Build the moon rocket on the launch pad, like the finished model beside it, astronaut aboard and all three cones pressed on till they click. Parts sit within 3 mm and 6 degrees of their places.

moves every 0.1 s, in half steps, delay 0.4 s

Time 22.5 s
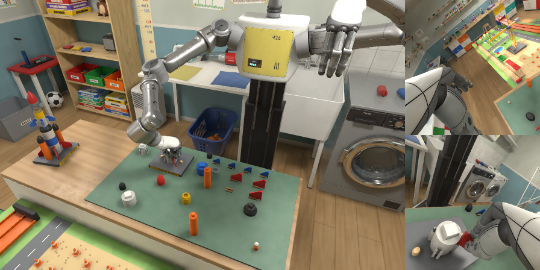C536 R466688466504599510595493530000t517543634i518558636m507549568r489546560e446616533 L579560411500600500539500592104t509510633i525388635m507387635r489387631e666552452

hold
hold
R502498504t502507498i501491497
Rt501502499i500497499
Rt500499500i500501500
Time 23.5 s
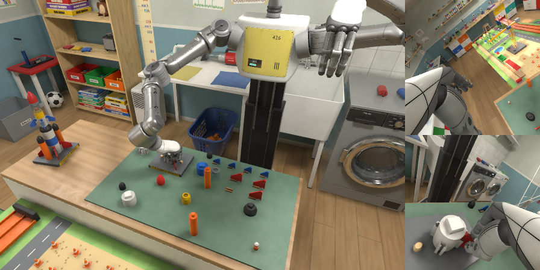C536 R466693466503599510595494530000t517542634i518559636m507549568r489546560e447618532 L579560411500600500539500592104t509510633i525388635m506387635r489387631e666552452

Rt499497500i499504500m500500502r500499502
Rm500498504r500499505
R501496501t500499500m500498508r500497507
R503486497m500500505r500498507
R504474493m500501504r500499505
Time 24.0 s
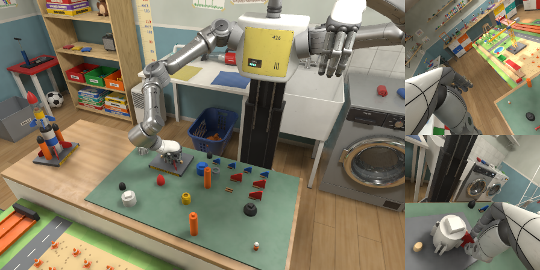C536 R466693466503599510595494530001t517539634i518562636m507549568r489546560e447618532 L579560411500600500539500592104t509510633i525388635m507387635r489387631e666552452

R507460487m500500502r500500503
R512450484500498500500t499498501i499502500m500500502r500500502
R531446485497490497500m500500502
R552452488497482494500m500500502
R570466489496476493500m500500502e520490467
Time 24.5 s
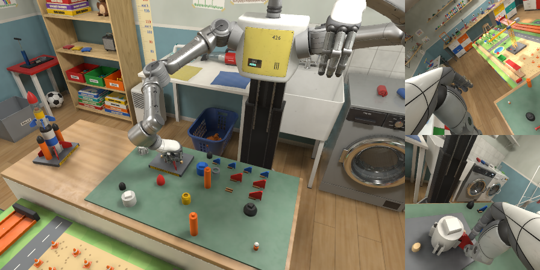C536 R466691465503599510595494530003t516537634i517565636m507548576r489543569e447617532 L579560411500600500539500592104t509510633i525388635m507387635r489387631e666552452

R579480486493472493500
R582492486493470493500t500500499m500500501
R583498485493470493500
R582498486493470493500
R582500486493470493500
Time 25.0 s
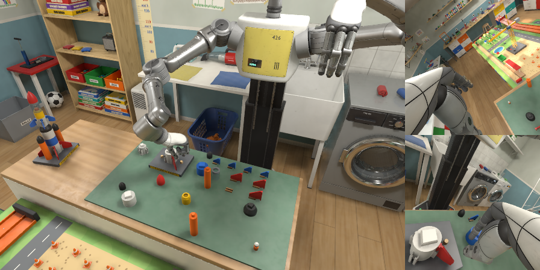C536 R476680461505600508591492541006t516534635i517567636m507547579r489543571e448613528 L579560411500600500539500592104t509510633i525388635m507387635r489387631e666552452

R582500486490470493500
R582500486490472493500e545504457
R580500487489472495500
R579500486489470495500
R582502486489470495500
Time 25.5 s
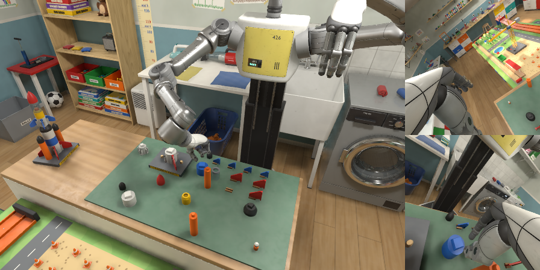C536 R497679457509599504576490564006t516535634i517567636m507547580r489543571e457616519 L579560411500600500539500592104t509510633i525388635m507387635r489387631e666551452

R582504486490472496500
R579512486489472498500
R573520489487472496500
R556530492490480496500
R537534496
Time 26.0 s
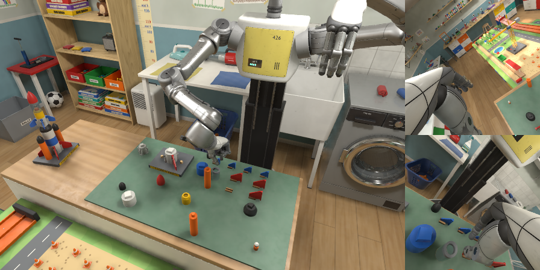C536 R518680452514599497556494582006t516535634i517567636m507547580r489543571e468618509 L579560411500600500539500592104t509510633i525388635m507387635r489387631e666552452

R517524499497498500500e525506491
R504510501e512498493
hold
hold
hold
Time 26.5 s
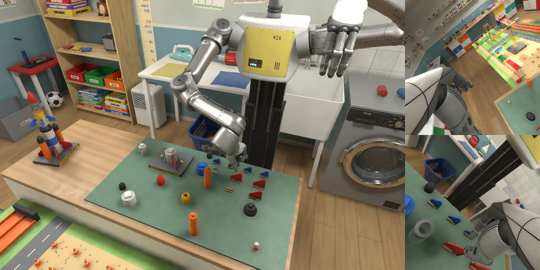C536 R535686448518598493539499592006t516534634i517567636m507547580r489543571e481622503 L580560411500600500539500592104t509510633i525388635m506387635r489387631e666552452

hold
hold
hold
R496498504
hold
R499498504
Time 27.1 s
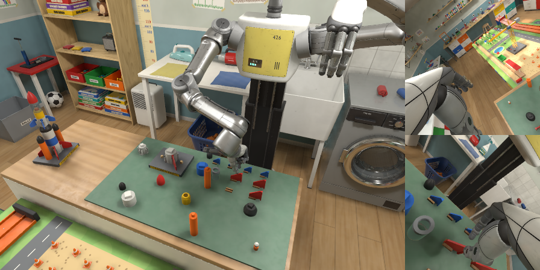C536 R536688448517598492539500592006t516534634i517567636m507547580r489543571e482621503 L579560411500600500539500592104t509510633i525388635m506387635r489387631e666551452

hold
R500510503
R500532503501498499500
R500544503
R499538504
R499524504t500502501i500495500
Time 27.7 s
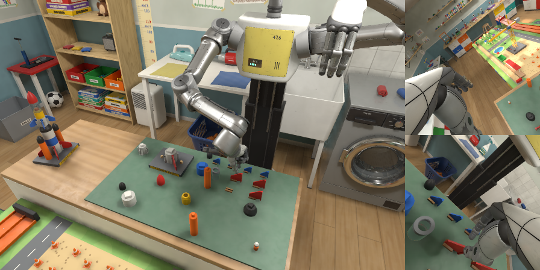C536 R535688448517598492539500592006t516534634i517567636m507547580r489543571e481621503 L579560411500600500539500592104t509510633i525388635m506387635r489387631e666551452

R499516504t501504501i501494500
R500510503t501505500i501493499
R500504503t501506500i501493500
Rt501506500i501494500
Rt501505500
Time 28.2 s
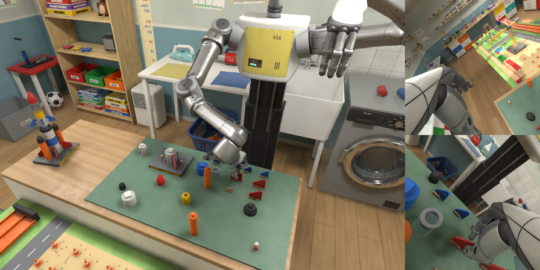C536 R535696448518598493539499592004t516535635i517565636m507547580r489543571e485625503 L579560411500600500539500592104t509510633i525388635m506387635r489387631e666551452

Rt500503499i500495499
Rt501507497i501491497m500500499r500500499
Rt501511495i502487495m500500496r500500497
Rt501513495
Rt501512496m500500497r500500497
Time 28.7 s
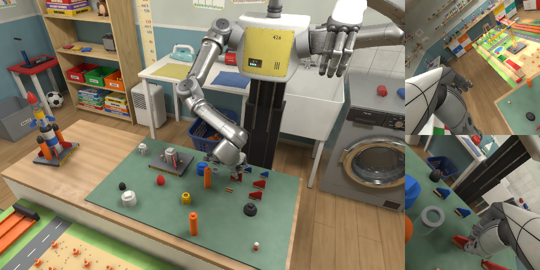C536 R536698448518598493539499592000t517541635i518558636m507547580r489543571e486626503 L579560411500600500539500592104t509510633i525388635m507387635r489387631e666551452

Rt501512496m500500497r500500497
Rt501512496m500500497r500500497
R499490504t501512496m500500497r500501497
R499478504t501512496m500500497r500501497
R495458506500504500500t501512496m500500497r500501497
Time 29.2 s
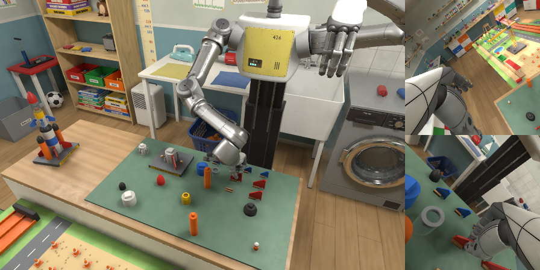C536 R536698448518598493539499592000t517542634i518557636m507548576r489543567e486626503 L579560411500600500539500592104t509510633i525388635m507387635r489387631e666551452

R483436512500510500500t501512496m500500497r500501497
R463426522500516500500t501512496m500500497e434470523
R439430539500522500500t501512496m500501498r500501498e412470541
R418444549501524499500t501512496r500501499
R406462557501526499500t501512496m500501499
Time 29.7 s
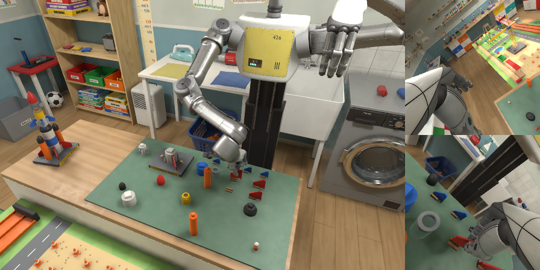C536 R535692449518598493540500591000t517542634i518557636m507548571r489545562e484625503 L579560411500600500539500592104t509510633i525388635m507387635r489387631e666551452

R403476560501526499500t501512496r500501500
R403482560501526499500t501512496
R403484560501524499500t501512496e426484585
R403486560501524499500t501512496e432478584
R401486558500526500500t501512496
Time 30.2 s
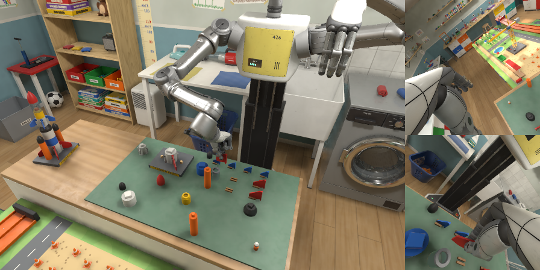C536 R517678459516598489558500581000t517542634i518557636m507549568r489546560e461619516 L579560411500600500539500592104t509510633i525388635m507387635r489387631e666551452

R404486558501526501500t501512496
R404486558501524501500t501512496
R406486560501524499500t501512496
R404488558501526499500t501512496
R403492557500526500500t501512496e472466580
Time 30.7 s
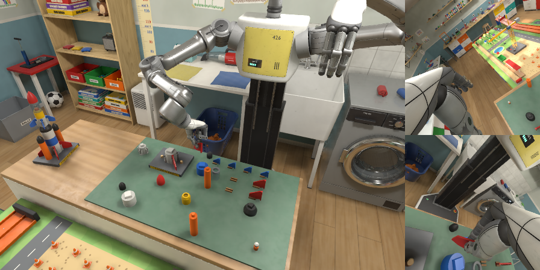C536 R492674474513598485575500566000t517542634i518557636m507549568r489547560e441615540 L579560411500600500539500592104t509510633i525388635m507387635r489387631e666552452

R410510550501524501500t501512496
R421536538501524501500t501512496
R443552523501518501500t501512496
R472552507500510500500t501512496
R494536497t501512496
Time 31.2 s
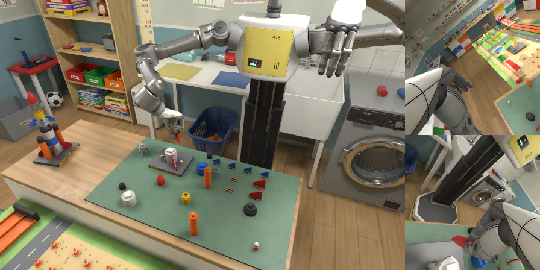C536 R467672488510598483588500547000t517542634i518557636m507549567r489547560e431607564 L579560411500600500539500592104t509510633i525388635m507387635r489387631e666552452

Rt501512496
Rt501512496
R503498503t501512496
hold
hold
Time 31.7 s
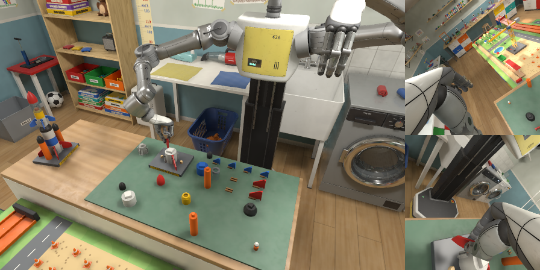C536 R456683491509598483593499538000t517542634i518557636m507549567r489547560e430610571 L579560411500600500539500592104t509510633i525388635m507387635r489387631e666551452

hold
R504498498
hold
hold
hold
R505502494501502496500
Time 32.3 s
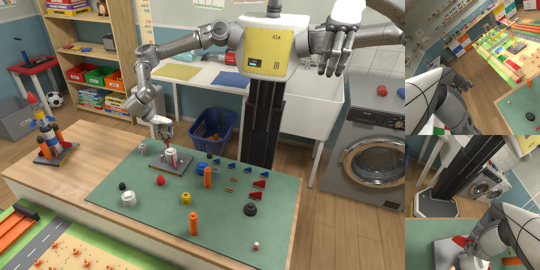C536 R456683492508598483593499538000t517542634i518557636m507549567r489547560e430610571 L579560411500600500539500592104t509510633i525388635m507387635r489387631e666551452

R507506487504502493500
R507508490
R504508496
R504508501
R503510503
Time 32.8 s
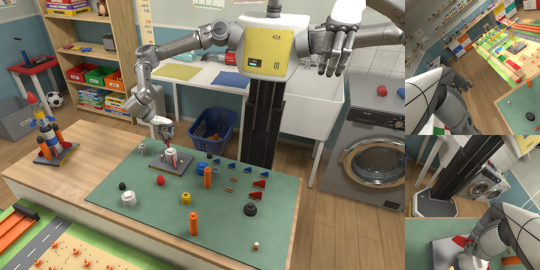C536 R457684490510598483593497537000t517542634i518557636m507549567r489547560e431611570 L579560411500600500539500592104t509510633i525388635m507387635r489387631e666551452

R503516503
R501522501
R501526501t501512496
R501524501t501512496
R501518501
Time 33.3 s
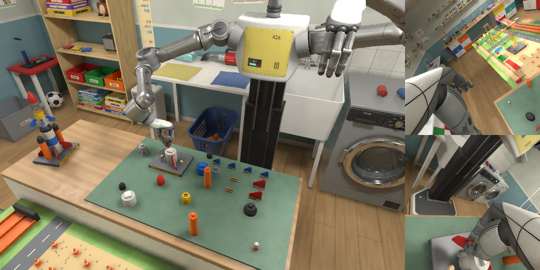C536 R458686489511598484593495537000t517542634i518557636m507549567r489547560e432613567 L579560411500600500539500592104t509510633i525388635m507387635r489387631e666551452

R501514501t501512496
Rt501512496
hold
Rt501512496
Rt501512496
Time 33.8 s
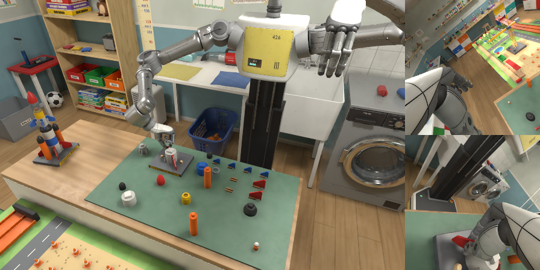C536 R458693489511598484593495537000t517542634i518557636m507549567r489547560e433617566 L579560411500600500539500592104t509510633i525388635m507387635r489387631e666551452

Rt501509497i502491497
Rt500503499i500497499
Rt500499500i500501500
hold
Rt500499500i500501500
hold
Rt500497500i500503500
Rt499495500i499507500m500499503r500499503
Rm500499505r500497506
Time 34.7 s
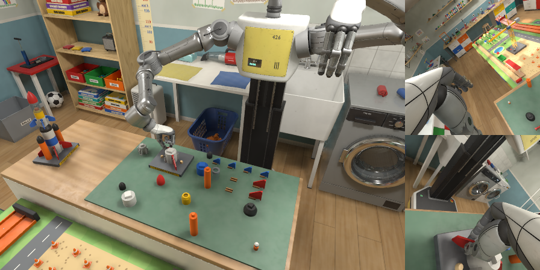C536 R458693489511598484593495537000t517540634i518558636m507549567r489547560e433617566 L579560411500600500539500592104t509510633i525388635m507387635r489387631e666551452

Rt500498500i499504500m500499508r500497507
R502496504t500501500m500499504r500498507
R500486506m500500502e497490500
R498474511m500500502r500500503e493482504
R496460516e491476513
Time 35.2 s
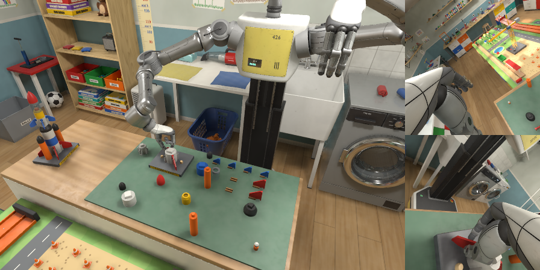C536 R458693489511598484593495537005t516535634i517565636m507548572r489544565e433617566 L579560411500600500539500592104t509510633i525388635m507387635r489387631e666551452

R501450517t500499500i500501500m500500502e491476513
R527446498499494499500t500498500m499500502e495480490
R559448475499486499500m499500502e503490465
R585464456500480500500m500500502e515510434
R597482449500478500500m500500502e523520423
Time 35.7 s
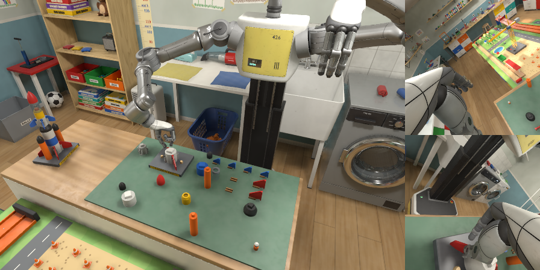C536 R457688491511598484593496537004t516536634i517565636m507547577r489543571e432614569 L579560411500600500539500592104t509510633i525388635m507387635r489387631e666551452

R603494446500478500500
R602498450499478501500
R602498450497478500500
R602498450497478500500
R602498450497478500500e552514406
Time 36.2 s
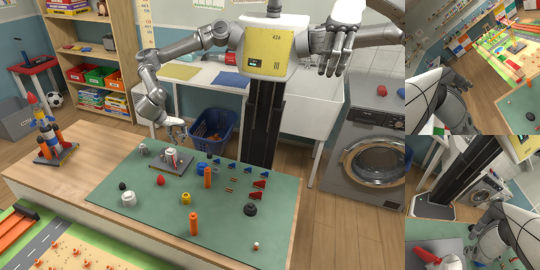C536 R474679483513598485587496550006t516534634i517566636m507547580r489543571e433612560 L579560411500600500539500592104t509510633i525388635m507387635r489387631e666551452

R600500449499478501500e559512407
R600500449497478500500e566514409
R600500449497478500500e573512410
R602500450499478501500
R600498451499478501500
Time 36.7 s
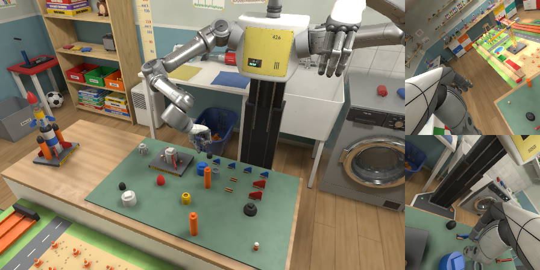C536 R500679469515598487575497566006t516534634i517566636m507547580r489543571e443618538 L579560411500600500539500592104t509510633i525388635m507387635r489387631e666551452

R600498451497478500500
R599498450497478500500
R600500449497478500500
R599504450497478503500
R596512453497478503500e627482435
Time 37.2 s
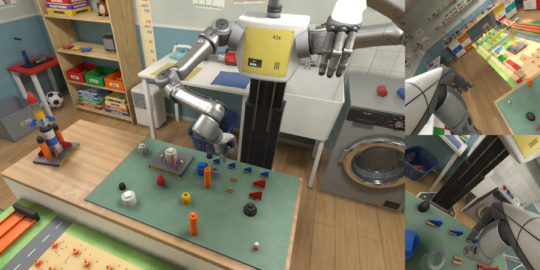C536 R526679456517598490560498580006t516534634i517566636m507547580r489543571e462620516 L579560411500600500539500592104t509510633i525388635m507387635r489387631e666551452

R588522456496480502500e630482446
R563530468497486500500
R533534485
R511522497
R500508503
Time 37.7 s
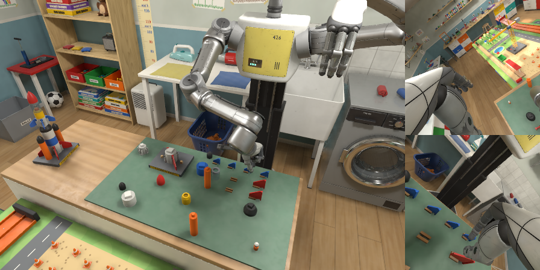C536 R552682442518598493543499590006t516534634i517566636m507547580r489543571e491618497 L579560411500600500539500592104t509510633i525388635m507387635r489387631e666551452

hold
R499498504
hold
hold
hold
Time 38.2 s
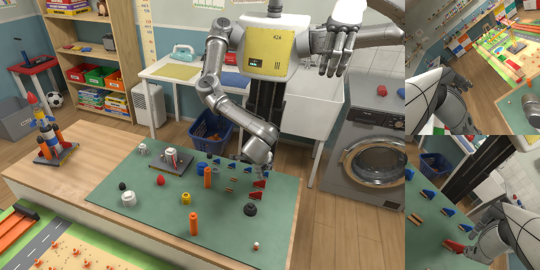C536 R559687438518598493539500592006t516534634i517566636m507547580r489543571e507618493 L579560411500600500539500592104t509510633i525388635m507387635r489387631e666551452

R497496506
hold
hold
hold
hold
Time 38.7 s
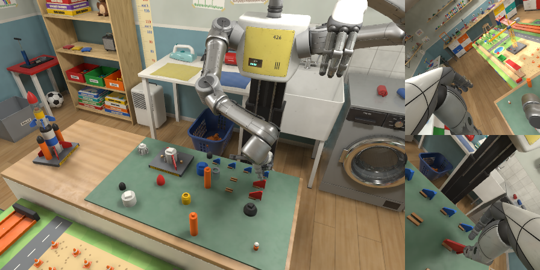C536 R559687438518598493539500592006t516534634i517566636m507547580r489543571e507618493 L579560411500600500539500592104t509510633i525388635m507387635r489387631e666551452

R499502504
R497508503
R496524504
R499538504
R500538506
R499528504t500502500i500497500
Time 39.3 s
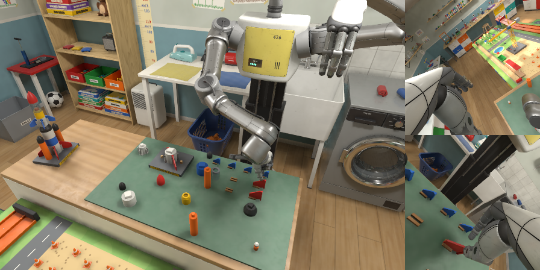C536 R559687438518598492539500592006t516534634i517566636m507547580r489543571e506618493 L579560411500600500539500592104t509510633i525388635m506387635r489387631e666551452

R499520504t501505500i501494500
R499514504t501505500i501493500
R499506504t501505500i501493500
Rt501504500i501494499
R499498504t500504500
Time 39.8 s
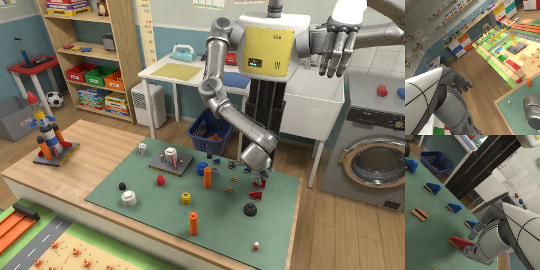C536 R558696438518598493539500592006t516535634i517566636m507547580r489543571e510622494 L579560411500600500539500592104t509510633i525388635m507387635r489387631e666551452

Rt500502499i500496499
Rt501506498i501492498m500500499r500500499
Rt501510496i502487495m500500496r500500497
Rt501512496i502487495
Rt501512496m500500497r500500497
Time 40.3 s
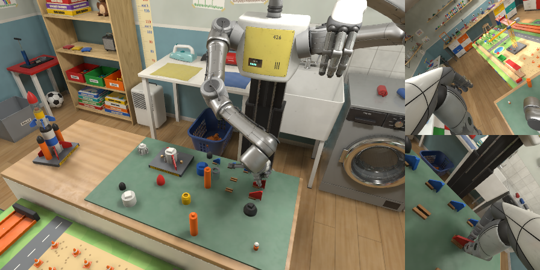C536 R558698438518598493539500592000t517540635i518558636m507547580r489543571e512623494 L579560411500600500539500592104t509510633i525388635m506387635r489387631e666551452

Rt501512496m500500497r500500497
Rt501511496m500500497r500500497
Rt501511496m500500497r500501497
Rt501511496m500500497r500501497
R497496506t501511496m500500497r500501497
